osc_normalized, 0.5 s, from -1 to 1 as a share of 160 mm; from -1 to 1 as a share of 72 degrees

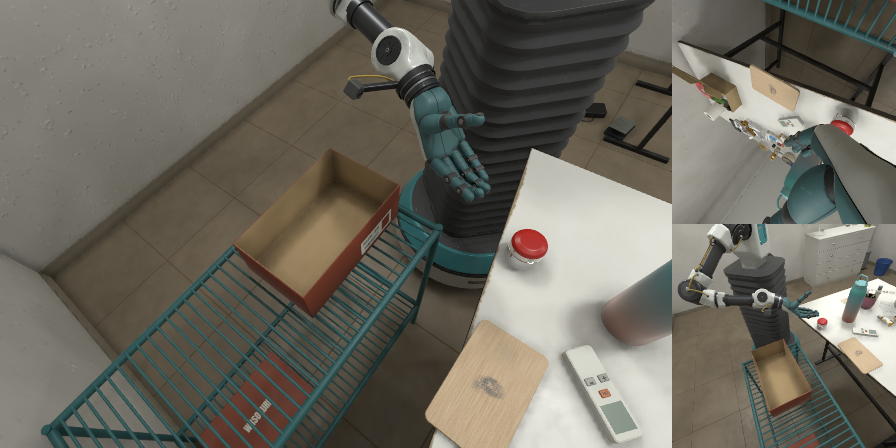R 445 -311 327, 87 38 32, 34 4 -94, 96, tips 15 -12 123, 21 106 124, 4 106 125, -13 107 122, -28 104 102. Camera 774 -502 728, -54 -2 -84, 11 99 -10

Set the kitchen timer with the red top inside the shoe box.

[-0.138, 0.080, -0.278, 0.150, 0.183, -0.053, -1.00, 0.000, 0.000, 0.000, 0.000, 0.000, 0.000, 0.000, 0.000, 0.000, 0.000, 0.000, 0.000, 0.000, 0.000, 0.000]
